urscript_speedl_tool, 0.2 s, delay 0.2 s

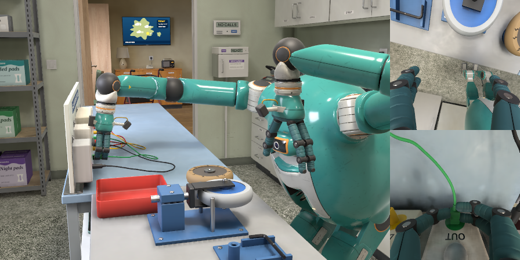R -301 347 1249, -15 99 -5, 29 -1 -96, 8, tips 0 -14 130, 12 9 128, -12 13 132. L 206 256 920, 0 100 0, -42 0 91, 126, tips 0 75 145, 12 -74 147, -12 -74 147. Base. Camera 1260, 0 20 98, 100 1 0

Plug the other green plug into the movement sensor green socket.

speedl(in_tool([0.000, 0.000, 0.000, 0.00, 0.00, 0.00]), a=5) # right
rq_move(221) # right
set_thumb([0.000, -0.051, 0.025]) # right
set_index([0.000, 0.047, 0.016]) # right
set_middle([0.000, 0.050, 0.015]) # right
speedl(in_tool([0.000, 0.000, 0.000, 0.00, 0.00, 0.00]), a=5) # left
rq_move(0) # left
set_thumb([0.000, 0.000, 0.000]) # left
set_index([0.000, 0.000, 0.000]) # left
set_middle([0.000, 0.000, 0.000]) # left
set_base([0.000, 0.000, 0.00])
